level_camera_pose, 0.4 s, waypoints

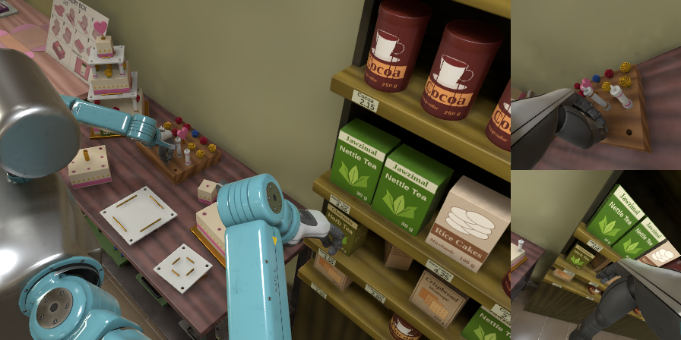R 95 610 440, 0 100 0, 90 0 44, 96, tips 15 -12 123, 21 106 124, 4 106 125. L -256 943 1054, 0 100 0, -16 0 -99, 4, tips 15 -37 123, 24 -55 125, 6 -57 124. Base. Camera 1007, 2 68 73, 100 -3 0
R524653360500600500590500544096t500500500i500500500m500500500 L436736514500600500484500401004t500500500i500500500m500500500 B500500500

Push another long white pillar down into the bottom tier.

L436731514500600500484500401000t502485495i498507497m500508497
